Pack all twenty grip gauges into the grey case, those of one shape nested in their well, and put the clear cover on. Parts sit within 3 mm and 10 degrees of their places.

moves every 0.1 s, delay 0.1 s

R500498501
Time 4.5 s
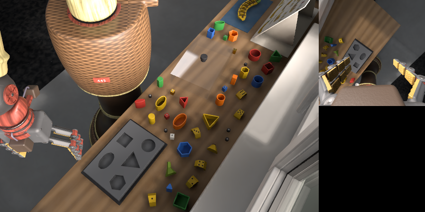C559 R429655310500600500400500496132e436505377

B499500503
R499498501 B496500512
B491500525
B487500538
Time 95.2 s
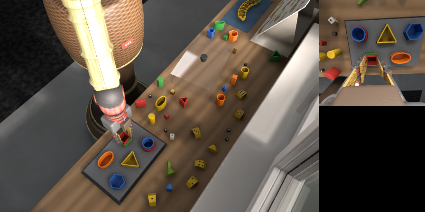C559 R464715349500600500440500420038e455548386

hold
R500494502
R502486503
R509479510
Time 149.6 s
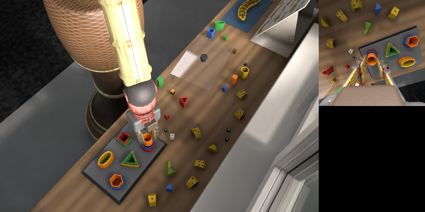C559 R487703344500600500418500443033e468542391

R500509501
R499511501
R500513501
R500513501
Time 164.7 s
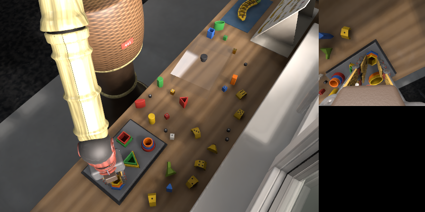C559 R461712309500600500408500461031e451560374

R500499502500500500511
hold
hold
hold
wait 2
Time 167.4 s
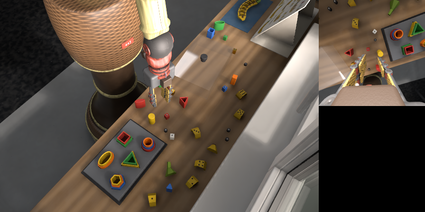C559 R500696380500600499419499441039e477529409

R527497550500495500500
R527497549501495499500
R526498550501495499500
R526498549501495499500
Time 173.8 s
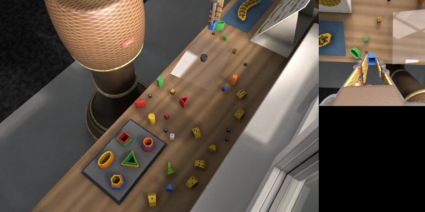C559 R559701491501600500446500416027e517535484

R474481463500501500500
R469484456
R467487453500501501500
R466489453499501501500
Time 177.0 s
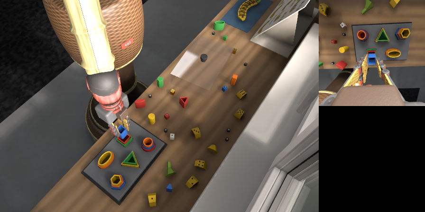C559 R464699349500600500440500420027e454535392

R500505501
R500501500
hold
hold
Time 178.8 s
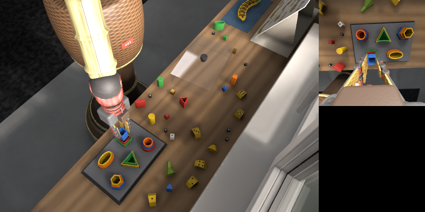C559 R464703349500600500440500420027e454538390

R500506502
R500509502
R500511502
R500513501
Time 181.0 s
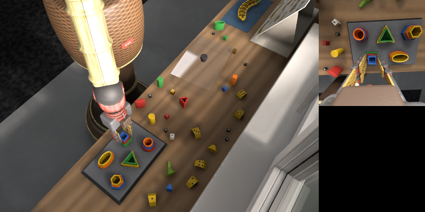C559 R465710350500600500440500420038e455543387

R535479526500488500504
R542483531500485500500
R545488533500484500500
R547490533500483500500
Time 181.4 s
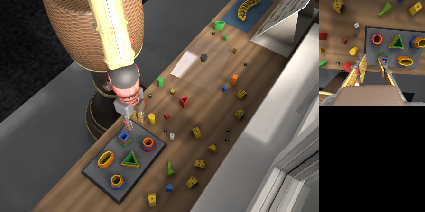C559 R477702359500600500453499412038e464536395

R547493534501483499500
R547495534501483499500
R546498535501483499500
R547500534501483499500
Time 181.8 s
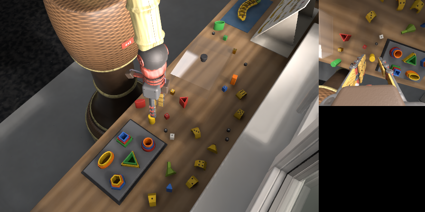C559 R497699372499600499475499403042e477533405

R546504533501484499500
R543508531500485499500
R535512525500487499500
R524515518501491499500
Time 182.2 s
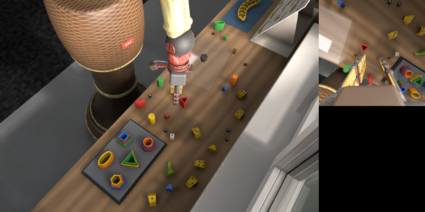C559 R515701386499600499497499400042e490534413

R513516510501495499500
R505515504
R500511501
R499507500
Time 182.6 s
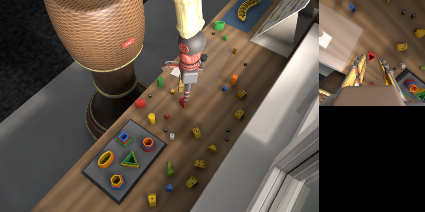C559 R523708391499600500506500400042e497540415

R498503500
hold
hold
hold
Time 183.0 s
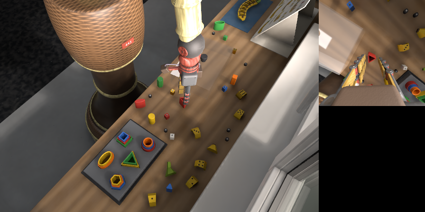C559 R523710391500600500506500400042e498542414

hold
hold
R498499500
R497499499
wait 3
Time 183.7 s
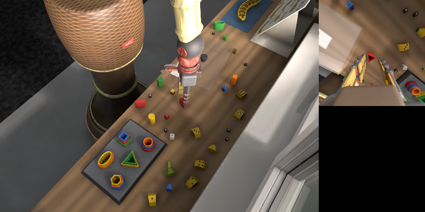C559 R522711391500600500506500400042e497542414

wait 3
R499503501
R500508501500499500500
R500511501
R500510499
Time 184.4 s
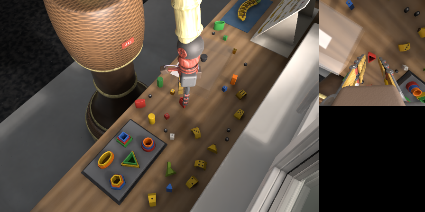C559 R522712391500600500507500400042e498544413

R499507500
R498504500
hold
hold
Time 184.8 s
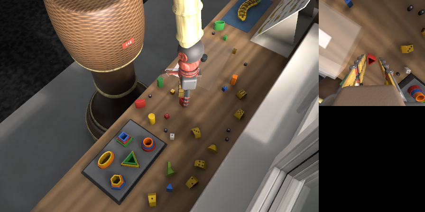C559 R523716391500600500507500400042e499547412

hold
R499498500500500500460
R499498500500500500460
R499499500500500500460
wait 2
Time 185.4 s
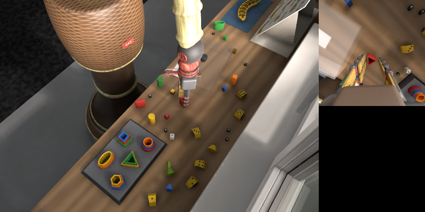C559 R523716391500600500507500400042e500547412

R499498500500500499460
hold
hold
hold
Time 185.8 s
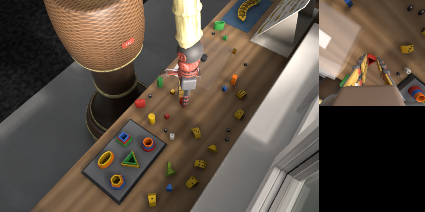C559 R523716391500600500507500400030e499547412

hold
R499493500
R499483500
R498474499500501500500
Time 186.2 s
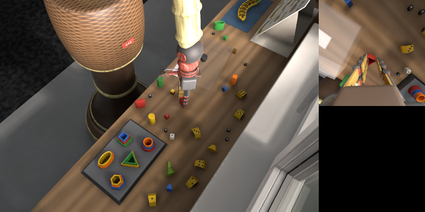C559 R523716391500600500507500400029e499547412

R495469496500503500500
R489469488500507500500
R480473477501513501500
R473479469501517501500
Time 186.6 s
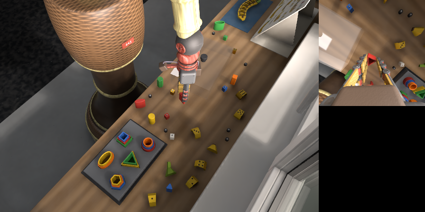C559 R521705389501600499502499400029e494537414

R470484465500519500500
R470487465500520500500
R470488465500521501500
R470489464499520501500
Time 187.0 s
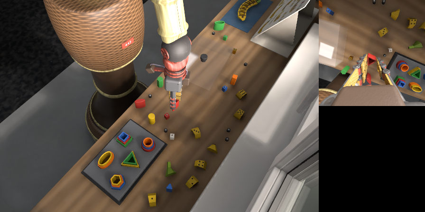C559 R510698375501600501477501403029e483533408

R469491464499520501500
R469492464499520501500
R470494465500521501500
R470495465500520500500
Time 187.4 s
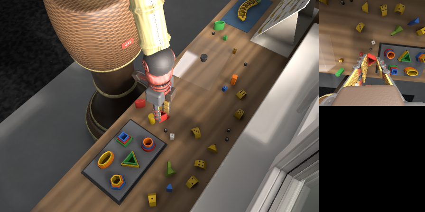C559 R497694360500600500450500414029e474532402

R470496465499520500500
R470497465499520501500
R470499465499520501500
R470502465499520501500
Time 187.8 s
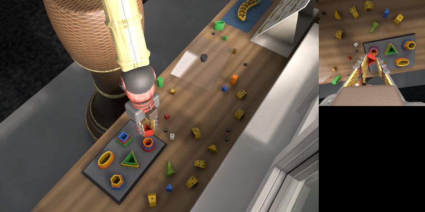C559 R485693345501600500427501432029e465534395

R471504466499520500500
R475508471500518500500
R481511478500513500500
R488513487499508501500
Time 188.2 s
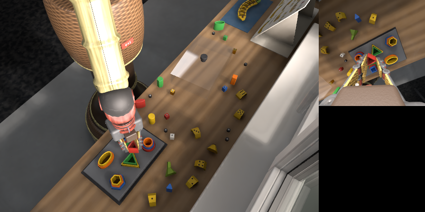C559 R474695331501600501411501455029e458539387

R495513496
R500510501
R501507502
R500503501
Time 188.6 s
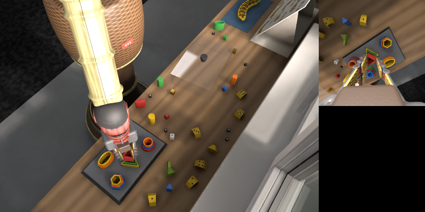C559 R470701327500600500408500461029e457544384

hold
hold
hold
hold
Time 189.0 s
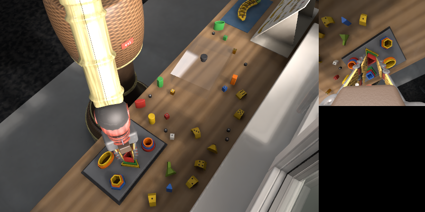C559 R470703327500600500408500461029e457545383

hold
R501498502
R502498502
hold
R501498502
hold
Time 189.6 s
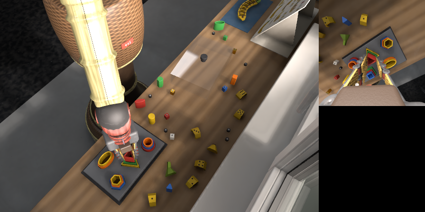C559 R471703327500600500408500461029e457545383

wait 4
R499499502
R499500502
R499503502
R500506502
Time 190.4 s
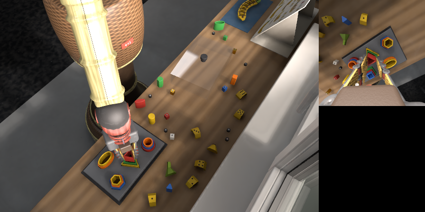C559 R471703328500600500408500461029e457546383

R500509502
R501511501
R500513501
R500513501
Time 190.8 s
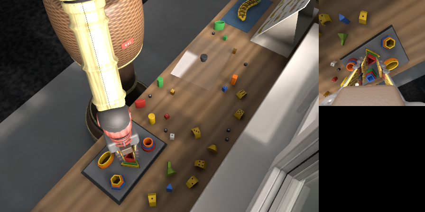C559 R471708328500600500408500461029e457549382

R500510502
R500505501
hold
hold
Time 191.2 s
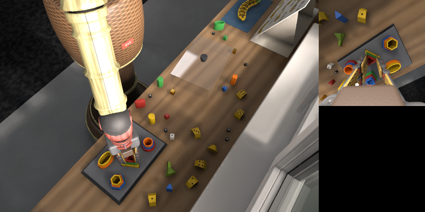C559 R471712328500600500408500461029e458553380

R500498502
hold
R500499501500500500511
hold
R500498501
hold
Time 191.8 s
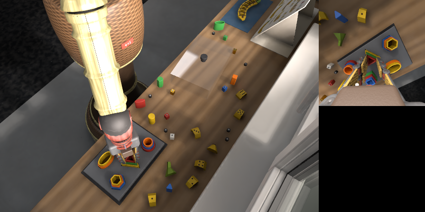C559 R471712328500600500408500461029e458553380

hold
hold
hold
hold
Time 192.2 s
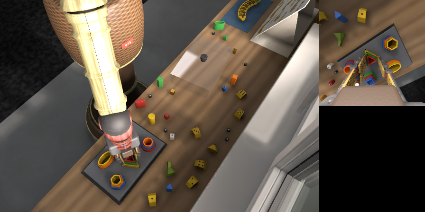C559 R471712328500600500408500461040e458553380

R500497502
R501489503500499500500
R503481506
R509477516500497500500
R516479530500494500496
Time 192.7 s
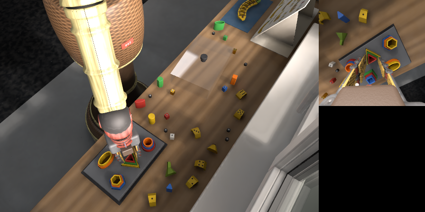C559 R471709328500600500408500460040e458550382

R523483542500492500500
R527485548500491500500
R529488550500490500500
R529489551501490500500
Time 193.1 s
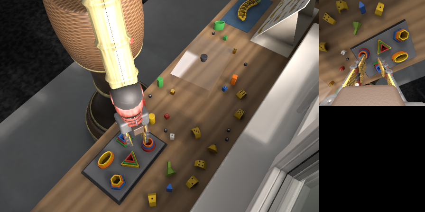C559 R480702343500600499413499451040e464540390

R528491551501490500500
R528492551501490499500
R529493551501489499500
R529493552501489499500
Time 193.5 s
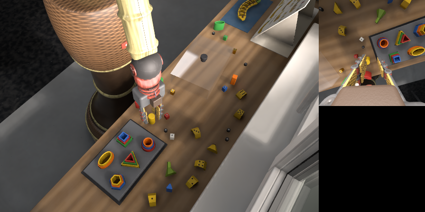C559 R492698364500600499421499439036e472533401

R528494552501490500500
R528495551501490500500
R529496551501490500500
R529496551501490499500
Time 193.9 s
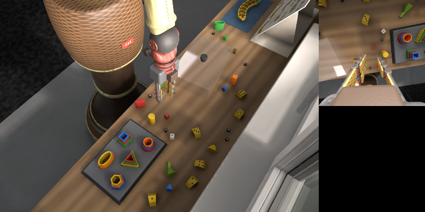C559 R504696385499600499431499428036e482529413

R529496551501490499500
R528497551501489499500
R528497550501489499500
R528498550501490499500
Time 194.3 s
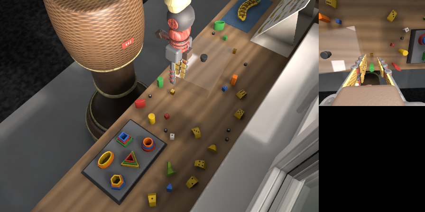C559 R516695406499600499442499419036e491526427

R528498551501490500500
R528499551501490500500
R529499551501490499500
R529500551501490499500
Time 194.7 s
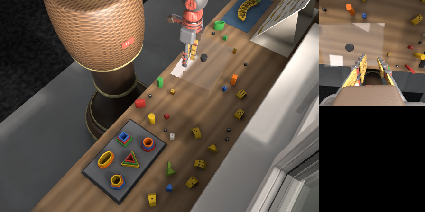C559 R528695427499600499454498411036e500526441

R529500551501490499500
R529500550502489499500
R529501550502489499500
R529501551501490500500
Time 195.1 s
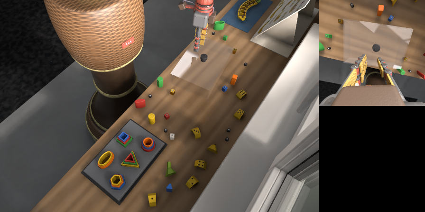C559 R540696448500600499468499405036e507527456

R529502551501490500500
R529502551501490499500
R528504551502490499500
R529504550501490499500
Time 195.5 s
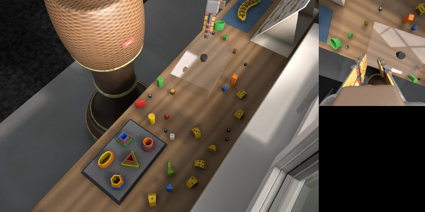C559 R551697469499600499482499402036e513530471

R530505550501490500500
R529507550501490500500
R528510548501490499500
R525511544501491499500
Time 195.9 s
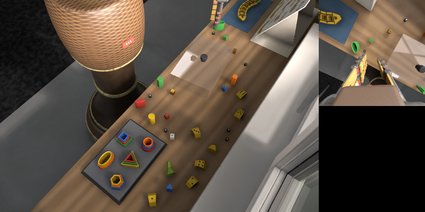C559 R563700490499600499496499400036e518536484

R519513534501493499500
R513514523502496499500
R505515510
R501513503501499499500
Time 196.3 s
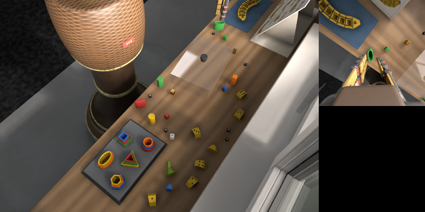C559 R572706505500600499507499400036e522544493

R499509500
R499505500
hold
hold
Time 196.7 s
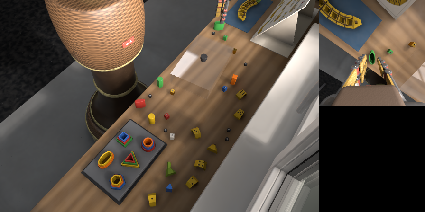C559 R572710506500600500507500400036e524548494

R499498500
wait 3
R498498499
R497498499
hold
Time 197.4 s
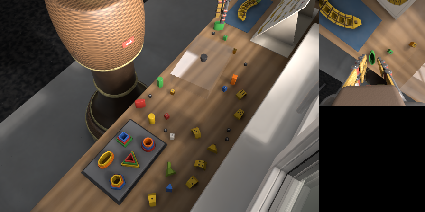C559 R572710505500600500507500400036e524548493

hold
hold
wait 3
R499503500500501500500
R499508500
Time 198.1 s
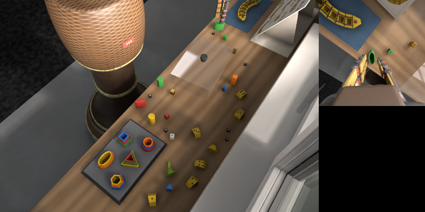C559 R572710505500600500507500400036e524548493

R498512500500501500500
R499511500
R498508500
R499503500
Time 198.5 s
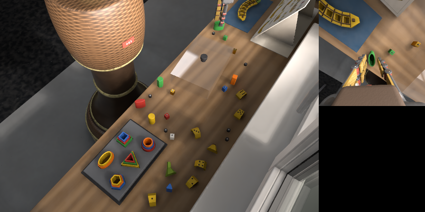C559 R572715505500600500506500400036e526552494

hold
hold
R499498500500500500464
hold
hold
